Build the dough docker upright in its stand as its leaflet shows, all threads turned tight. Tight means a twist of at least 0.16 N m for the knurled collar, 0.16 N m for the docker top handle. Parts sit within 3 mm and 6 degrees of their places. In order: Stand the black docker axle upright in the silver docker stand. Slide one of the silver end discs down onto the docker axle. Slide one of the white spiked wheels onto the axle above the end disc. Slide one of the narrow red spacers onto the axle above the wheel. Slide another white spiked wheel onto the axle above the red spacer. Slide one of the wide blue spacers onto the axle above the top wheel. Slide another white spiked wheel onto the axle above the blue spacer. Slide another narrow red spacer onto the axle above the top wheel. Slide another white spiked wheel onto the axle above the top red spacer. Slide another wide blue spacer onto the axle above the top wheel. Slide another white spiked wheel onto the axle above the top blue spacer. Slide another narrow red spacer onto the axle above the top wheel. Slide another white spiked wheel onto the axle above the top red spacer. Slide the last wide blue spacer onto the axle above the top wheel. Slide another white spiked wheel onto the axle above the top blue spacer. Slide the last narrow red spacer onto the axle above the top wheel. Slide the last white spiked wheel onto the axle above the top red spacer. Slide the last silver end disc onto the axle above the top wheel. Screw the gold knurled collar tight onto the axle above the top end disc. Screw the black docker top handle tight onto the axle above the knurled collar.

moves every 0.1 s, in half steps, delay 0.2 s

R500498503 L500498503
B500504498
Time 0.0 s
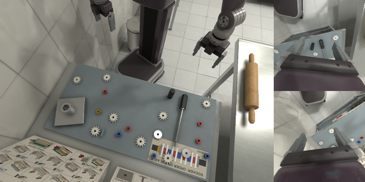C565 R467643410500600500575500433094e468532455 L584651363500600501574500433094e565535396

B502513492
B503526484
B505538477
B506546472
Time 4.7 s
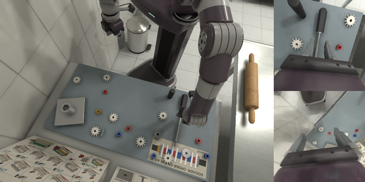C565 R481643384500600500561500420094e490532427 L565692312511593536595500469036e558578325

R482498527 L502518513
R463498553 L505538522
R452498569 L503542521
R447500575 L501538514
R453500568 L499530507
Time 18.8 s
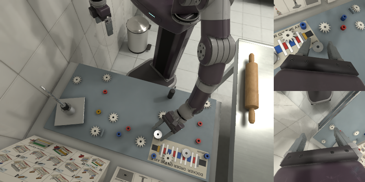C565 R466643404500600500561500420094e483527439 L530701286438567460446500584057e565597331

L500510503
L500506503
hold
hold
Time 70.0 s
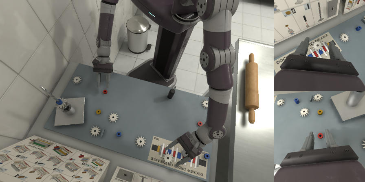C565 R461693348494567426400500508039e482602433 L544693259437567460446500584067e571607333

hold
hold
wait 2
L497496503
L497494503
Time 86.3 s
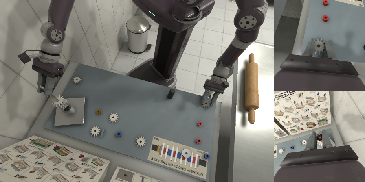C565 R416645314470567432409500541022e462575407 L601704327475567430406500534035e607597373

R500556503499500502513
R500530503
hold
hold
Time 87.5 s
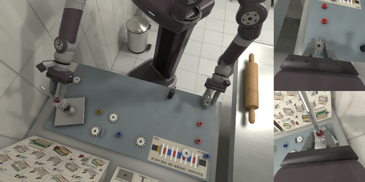C565 R418659320469567432409500541035e464581410 L601698327475567431406500534035e606591373

R512510576500492500532 L452442488500510500500
R504532582501488498500 L432442481500514500500e471444470
R496552585501484498500 L413446476499520502500
R490562586500480500500 L406448472499522502500
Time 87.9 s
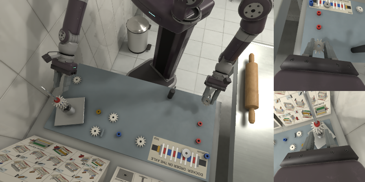C565 R421661333472566431407500537066e466582422 L593688324471568432408500540035e600579369

R489566587500480500500 L404448474499522502500
R489562587501482498500 L403446475499522502500
R490560586500482497500 L406448475497522503500
R491558576498482499500 L409448475497522503500
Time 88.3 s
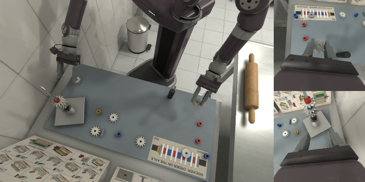C565 R419675352482567428403500524067e462591434 L573677319461568438415500553035e587568363

R494560566500486500500 L406446475499522502500
R496550541500492500500 L404446477499522502500
R499540520500496500500 L405448479497522503500
R499524507 L402450482499522504500
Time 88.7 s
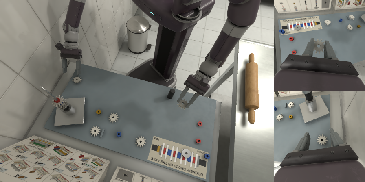C565 R417688367491567426401500512067e458600441 L552666313452568445425500566035e573558359

R502508504 L403450488500522503500
R502500501 L401452492499522502500
L399454495499520502500
L398456500500520503500
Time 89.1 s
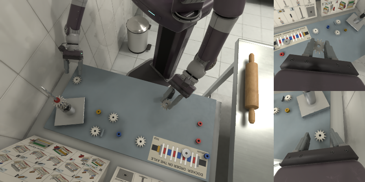C565 R417693368492567426401500511067e457603441 L531655310443568453436500577035e561550360

L398458503500520503500
L397460507499520502500
Re485484490 L396462511499518502500e476490506
L396464514500518503500
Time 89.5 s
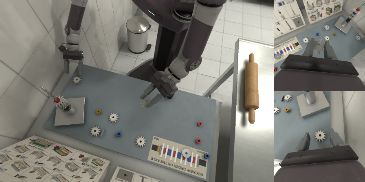C565 R417693368492567426401500511067e457603441 L508647309437567461448500585035e550545362

L396464514500518500500
L398464515500518500500
L398464515500518503500
L398464515500518503500
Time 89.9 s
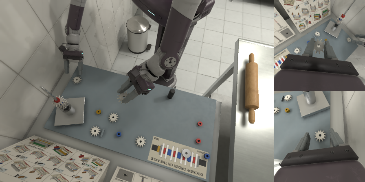C565 R417693368492567426401500511067e455601439 L485639312433568470460501592035e540542364

L396464514499520502500
L398466515499518502500
L396464514502518501500
L396464514502518501500
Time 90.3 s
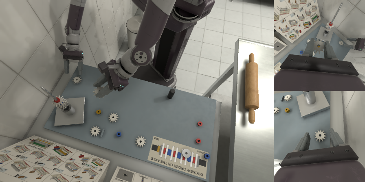C565 R417693368492567426401500511067e455601439 L463632315429567480473500596035e530541363

L400466515499518502500
L406468512499516502500
L414474508499512502500
L434484504500506503500
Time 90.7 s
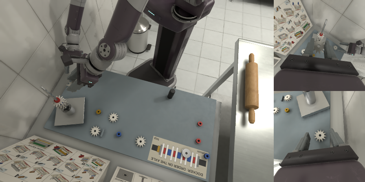C565 R416693368492567426401500511067e455601439 L440625318427568490486500599035e518541361

L452492501500502503500
L476496498
L493496499
hold
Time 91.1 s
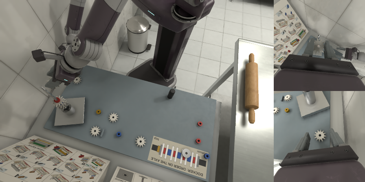C565 R416693368492567426401500511067e455601439 L427623319426567493490500600035e512544360

hold
hold
L502500501
hold
hold
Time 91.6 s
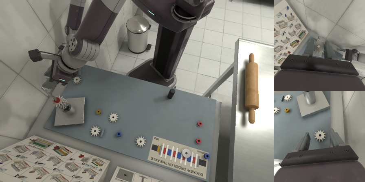C565 R416693368492567426401500511067e455601439 L426623319426567493490500599035e512544360

hold
L482500500498500499500
L460500498
L453502494498500499500
L457504495498500499500
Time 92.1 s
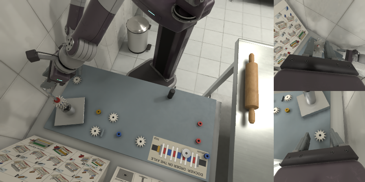C565 R417693368492567426401500511067e455601439 L422623318427568492490500600035e509546360

L470504498
L482506500500500500500
L493512502
L500518500
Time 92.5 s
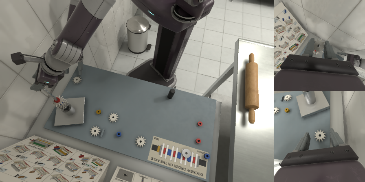C565 R416693368492567426401500511067e456601439 L414625317428569493490501600035e504551358

L502522501
L502524501
L503524503
L503520503
